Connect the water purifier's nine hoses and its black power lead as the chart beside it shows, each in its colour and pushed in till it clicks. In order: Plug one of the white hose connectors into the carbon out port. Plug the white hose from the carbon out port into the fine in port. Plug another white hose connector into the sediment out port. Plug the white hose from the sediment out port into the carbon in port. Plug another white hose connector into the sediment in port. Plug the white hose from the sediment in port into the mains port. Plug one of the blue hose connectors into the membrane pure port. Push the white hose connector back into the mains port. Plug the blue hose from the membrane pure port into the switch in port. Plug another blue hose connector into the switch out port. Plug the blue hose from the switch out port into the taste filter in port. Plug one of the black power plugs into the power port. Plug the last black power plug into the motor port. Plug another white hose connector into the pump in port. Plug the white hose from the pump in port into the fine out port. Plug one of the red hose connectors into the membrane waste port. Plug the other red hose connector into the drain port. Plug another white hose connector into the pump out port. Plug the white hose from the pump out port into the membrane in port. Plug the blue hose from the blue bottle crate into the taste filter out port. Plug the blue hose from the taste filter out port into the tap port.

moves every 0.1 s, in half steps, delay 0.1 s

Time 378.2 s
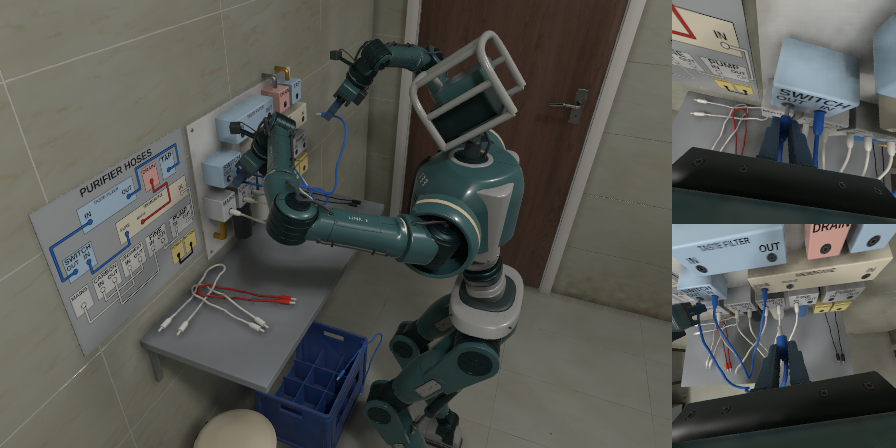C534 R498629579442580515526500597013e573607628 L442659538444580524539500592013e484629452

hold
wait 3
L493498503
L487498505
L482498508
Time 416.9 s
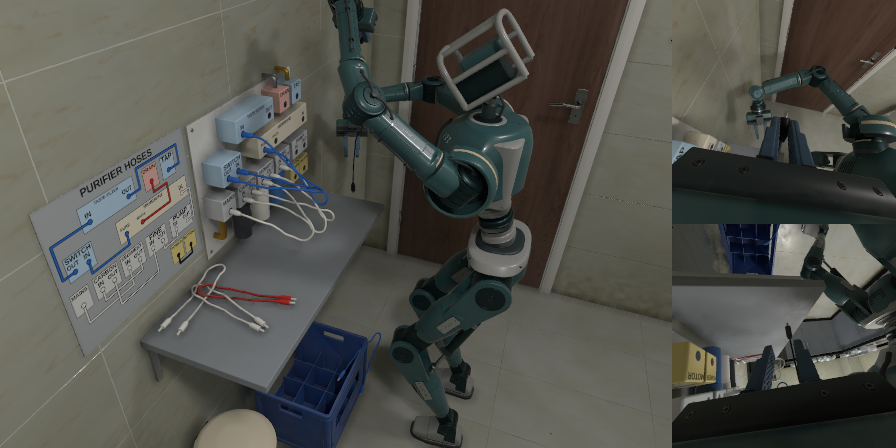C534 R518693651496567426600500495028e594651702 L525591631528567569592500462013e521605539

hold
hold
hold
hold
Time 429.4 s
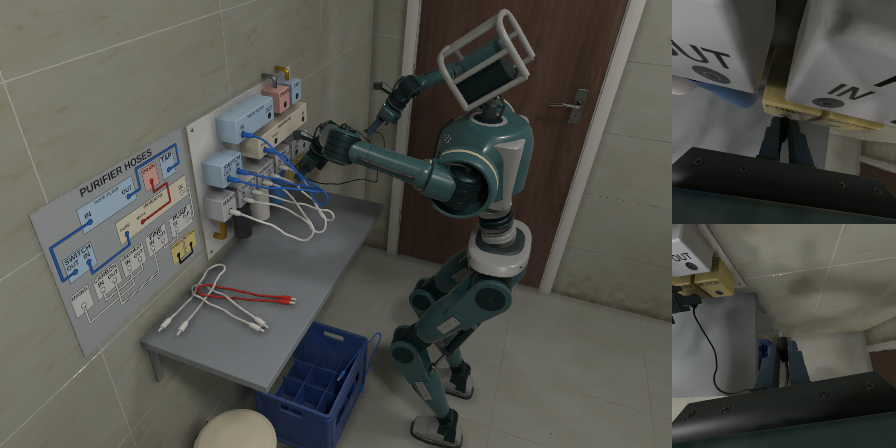C534 R534678666442580515525500597013e623635706 L474703626451585521538500593013e508635543

hold
hold
L489496505
L493496503
L496496502e503490501
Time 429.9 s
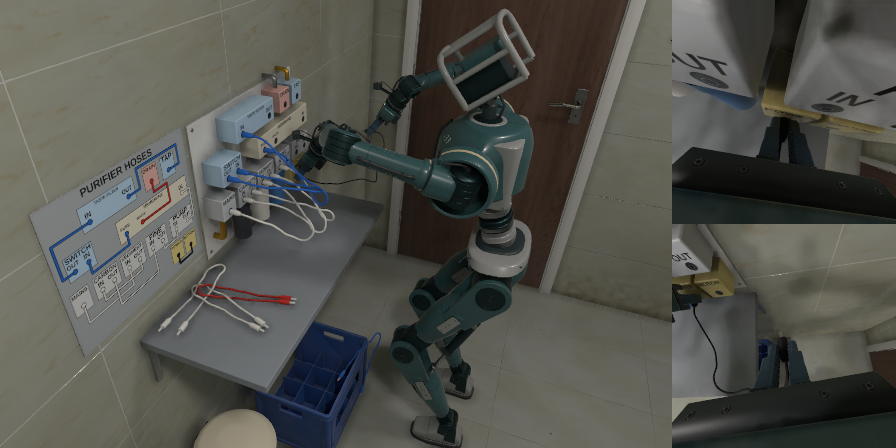C534 R533678666442580515525500597013e623635706 L474703626451585521538500593013e508635543

L500496500502500504514
L500496500502500504507
hold
hold
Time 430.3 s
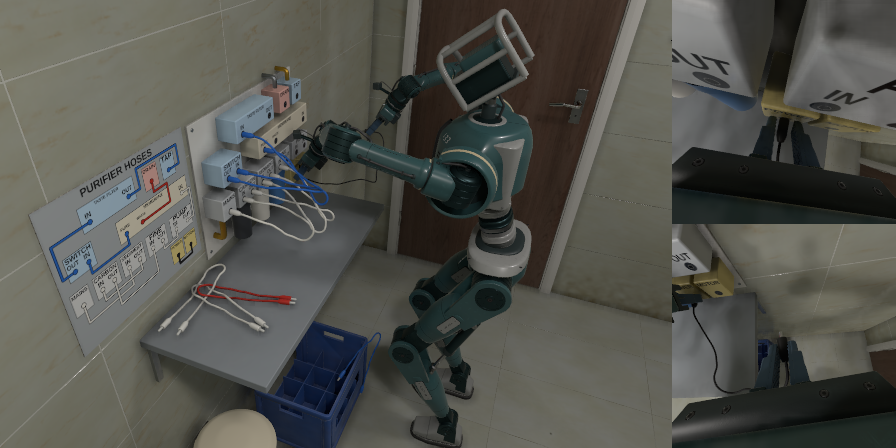C534 R533678667442580515525500597013e623635706 L474703626449584521538499593020e509633543

hold
L506502498
L509500496
hold
L502500499
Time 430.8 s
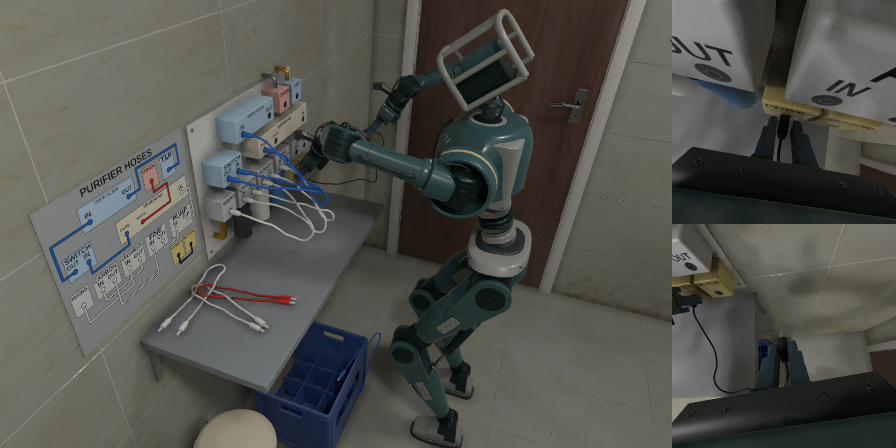C534 R533678666442580515525500597013e623635706 L475703625449583521538500593020e509633543

hold
L500502500500500500480
hold
L500500500
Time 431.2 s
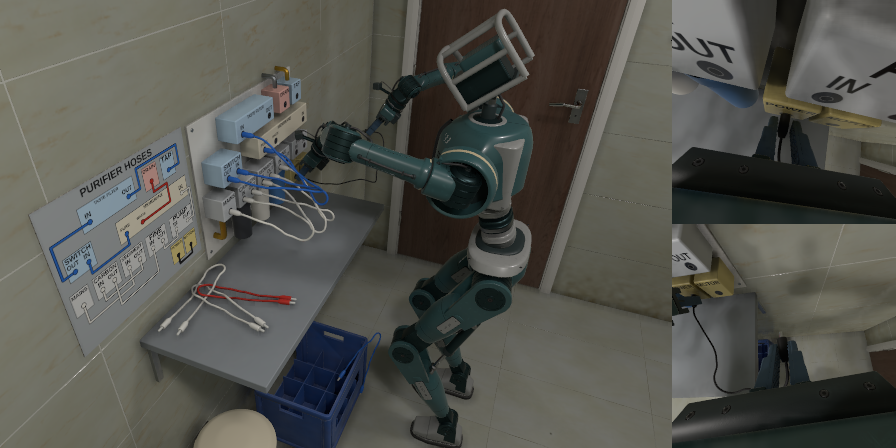C534 R533678666442580515525500597013e623635706 L475703625449583521538500593015e509633542

hold
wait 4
L494500502
L489500505
L483500507
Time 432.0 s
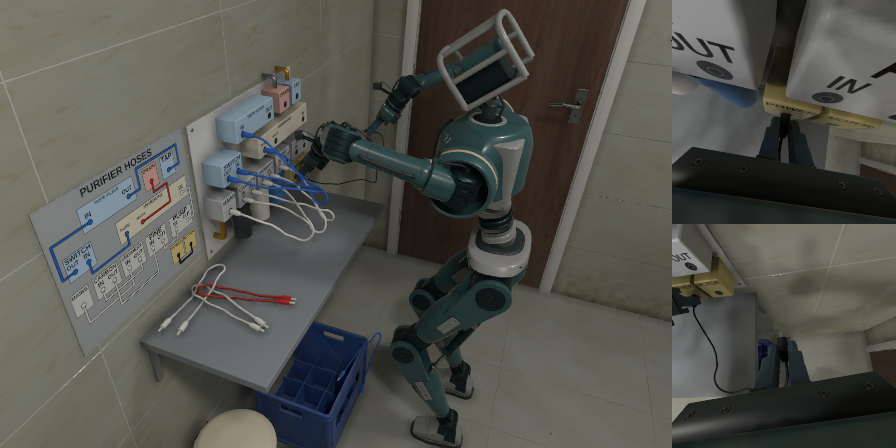C534 R533678666442580515525500597013e623635706 L475703625449584521538500593013e509633543

L478500509
hold
hold
hold
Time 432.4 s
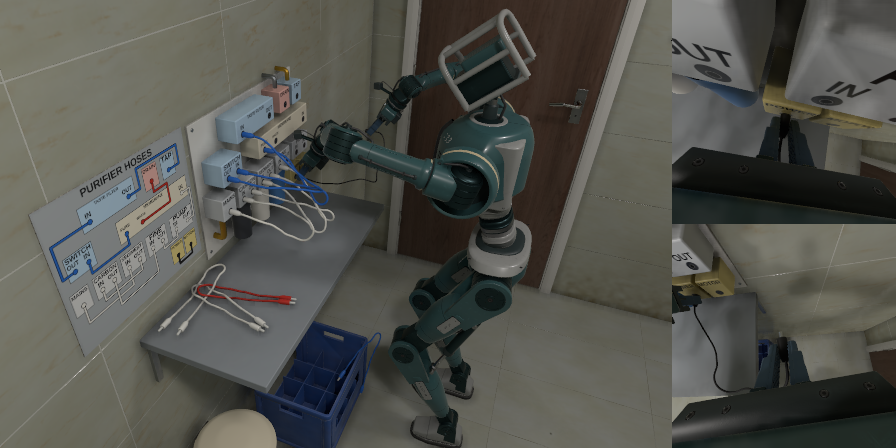C534 R534677666442580515525500597013e623635706 L475703625451585520538500593013e509634543

L482500508
L487500505
L491500504
L496500502
L500498500
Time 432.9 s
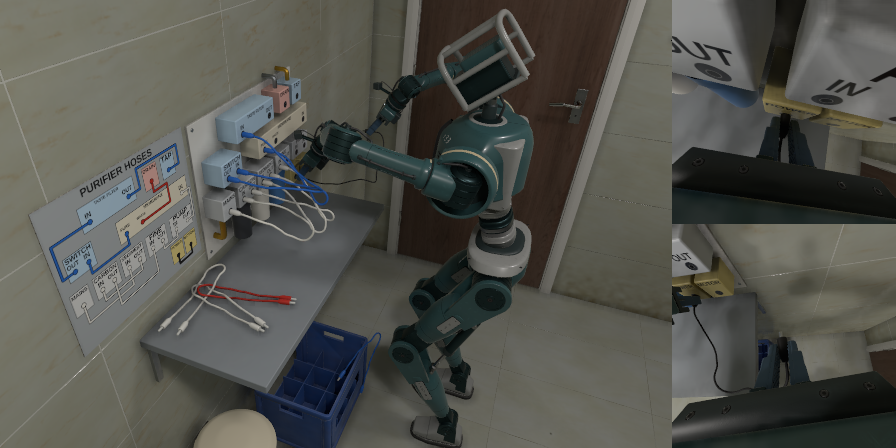C534 R533678666442580515525500597013e623635706 L475703625450584521538500593013e508633543

L504498498501500502500
R500500500
hold
L504498498
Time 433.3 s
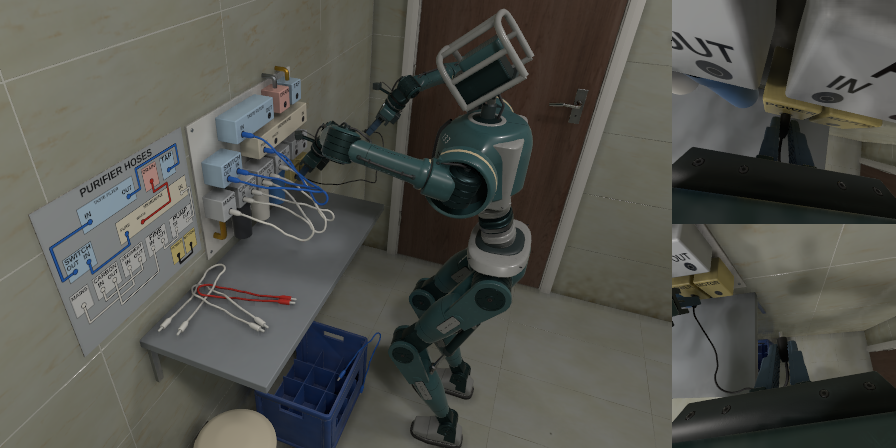C534 R533678667442580515526500597013e622635706 L475703625449583521538500592013e508633542

hold
L504498498500500500515
hold
L498500501
hold
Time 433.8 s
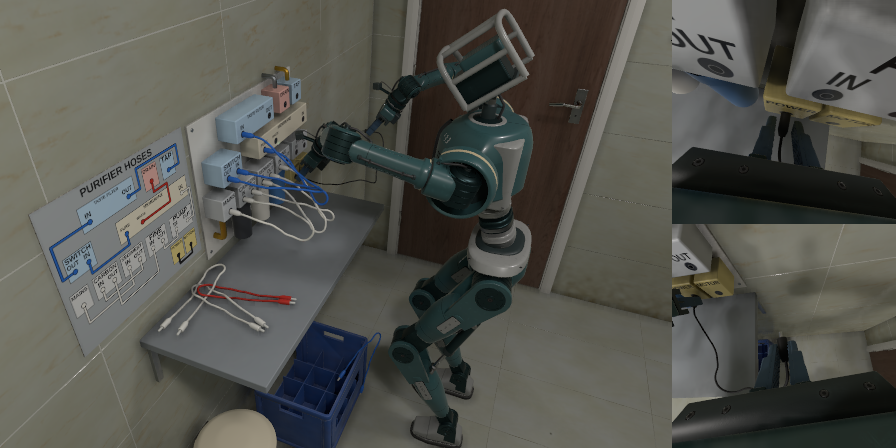C534 R533678666442580515525500597013e623635706 L476703625449583521538500592028e508633542

L501500502
L514486496
R497500499 L526470489499500498500
R486508488 L534458484e506466482
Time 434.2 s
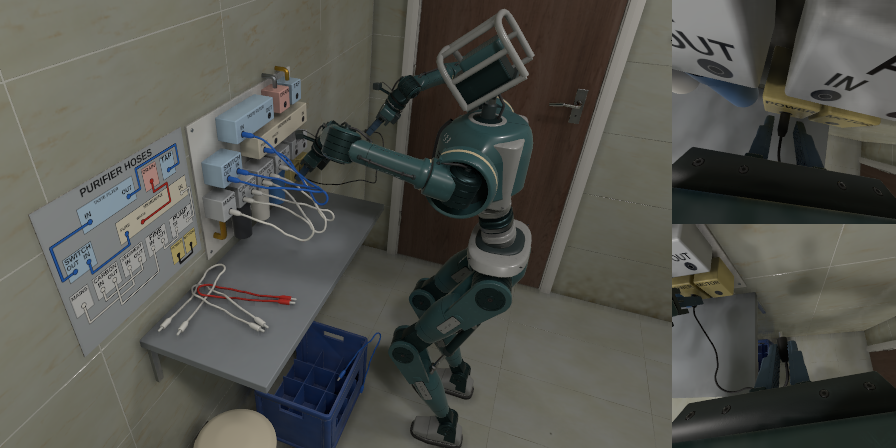C534 R533678666442580515525500597013e622635706 L477702625449583521538500592028e509633542

R473516477 L540452481498502496500e508460477
R461526464 L543448469498502494500
R450532454 L545448453498502494500
R437536444 L544450434498502494500
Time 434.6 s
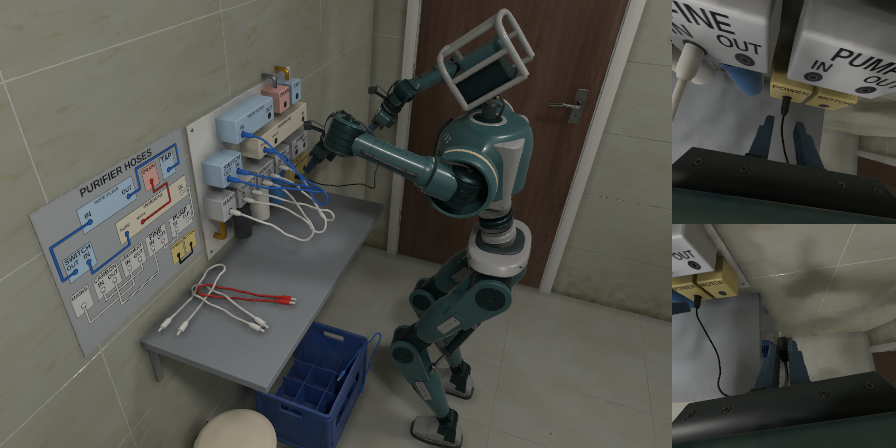C534 R528681662442580515526500597013e614632705 L485692620451585521539500592028e510625536

R431540438e393486462 L544454419497502493500
R429542434501500502500 L544456412497502493500
R429542434 L543456411497502493500e520474414
R430542436 L544456412495502493500e524478412
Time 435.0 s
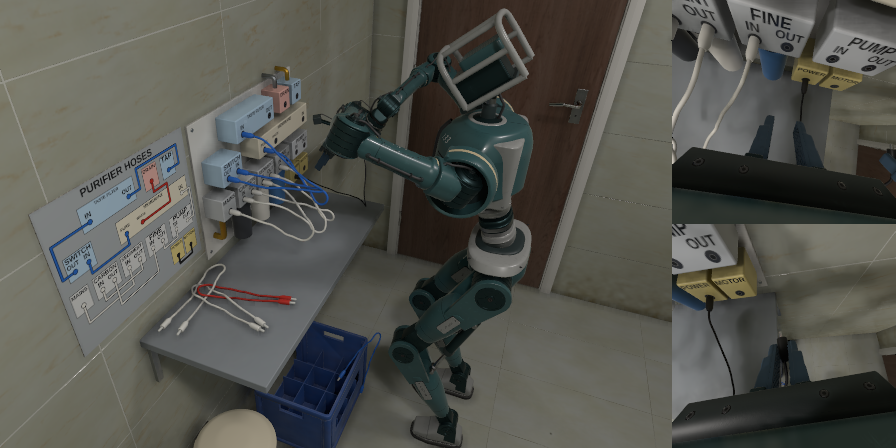C534 R512691647442580515526500597013e586631695 L496680602456587520541499591028e513617515

R430540441 L544458412494504492500e527486413
R429538460 L542460409494504492500e531494409
R430532482 L541462405496502491500
R444522502 L540470403496502491500
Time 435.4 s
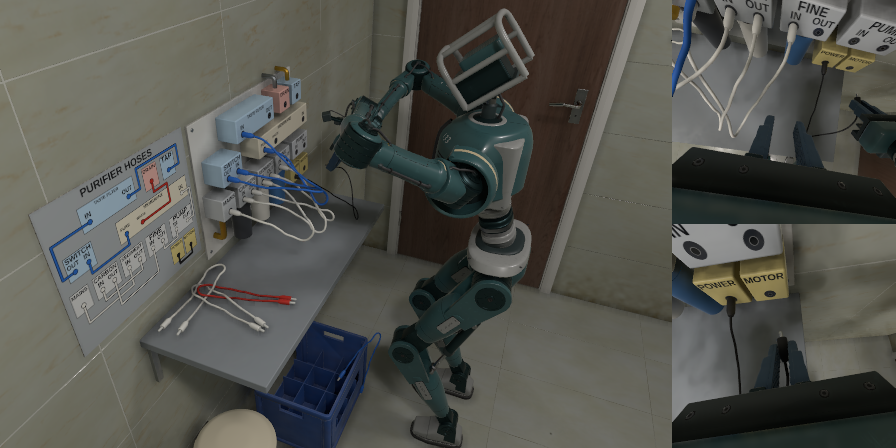C534 R497700636442580515526500597013e571636684 L505671583461590519543500590028e520616495

R461512510 L536476400494504492500
R478506509 L530484396494504492500
R488502507 L527494393494502490500
L522504391494502490500
